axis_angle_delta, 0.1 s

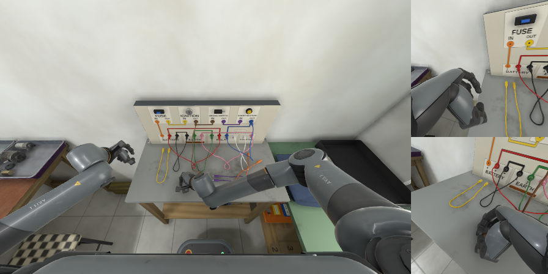R 394 119 4, -23 36 -91, 96 24 -15, 0, tips 16 39 107, 24 51 109, 6 44 66, -13 41 60. L 470 330 167, 13 -36 -92, -81 -57 11, 10, tips 17 -28 108, 26 -65 109, 6 -44 75, -13 -40 67. Base. Head 0 49. Camera 128 0 699, 66 0 -75, 0 -100 0

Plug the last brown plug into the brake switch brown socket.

right position: -0.6 2.3 0.0; rotation: 0.00 0.00 -1.00 6.5; thumb: 0.1 0.3 -0.1; index: 0.0 -0.2 -0.1; middle: 0.0 0.0 0.1; ring: 0.0 0.0 0.0
left position: 0.0 0.0 0.0; gripper: 1.0; thumb: 0.0 0.0 0.0; index: 0.0 0.0 0.0; middle: 0.0 0.0 -0.1; ring: 0.0 0.0 0.0
base: 0.0 0.0 0.0
head: 0.1 0.0
